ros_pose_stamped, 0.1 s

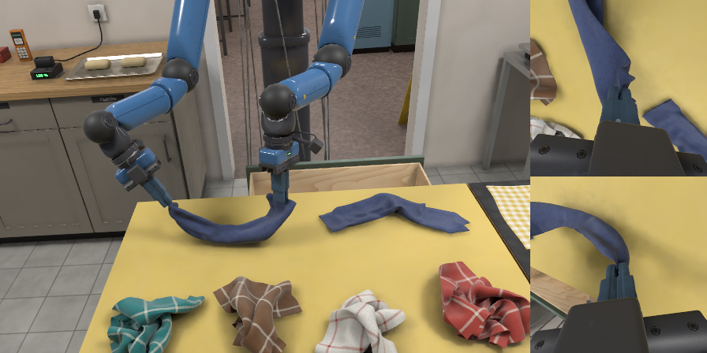R 568 -310 903, 12 52 -85, 29 -84 -47, 3. L 590 -35 911, 19 -3 -98, -82 55 -17, 3. Base. Camera 1493 -18 1547, -84 -4 -54, -1 100 -7
right_pose: {position: {x: 0.5683, y: -0.3104, z: 0.9033}, orientation: {x: -0.953, y: -0.124, z: -0.097, w: 0.258}}
right_gripper: {position: 0.0028}
left_pose: {position: {x: 0.5895, y: -0.0345, z: 0.9109}, orientation: {x: -0.469, y: 0.878, z: -0.057, w: 0.077}}
left_gripper: {position: 0.0031}
base: {forward: 0.0000, left: 0.0000, turn_left: 0.000}

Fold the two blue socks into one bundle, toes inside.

right_pose: {position: {x: 0.5645, y: -0.3085, z: 0.9139}, orientation: {x: -0.952, y: -0.124, z: -0.100, w: 0.260}}
right_gripper: {position: 0.0000}
left_pose: {position: {x: 0.5864, y: -0.0396, z: 0.9245}, orientation: {x: -0.534, y: 0.838, z: -0.072, w: 0.084}}
left_gripper: {position: 0.0000}
base: {forward: -0.0002, left: 0.0001, turn_left: 0.000}
